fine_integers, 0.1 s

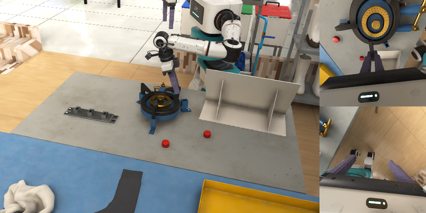R 265 -150 1091, 0 0 -100, 0 -100 0, 128. L 381 441 971, -30 12 -95, -40 -92 1, 12. Base. Camera 806 1646 1722, -23 -80 -55, -97 25 3
26530,-14994,109089,31410,5,-17,12800,38103,44070,97106,-29839,6204,5035,1169,0,0,0

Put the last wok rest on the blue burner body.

26521,-14979,109115,31419,3,-4,12800,33627,40602,95759,-30663,354,6780,49,26,-10,-4
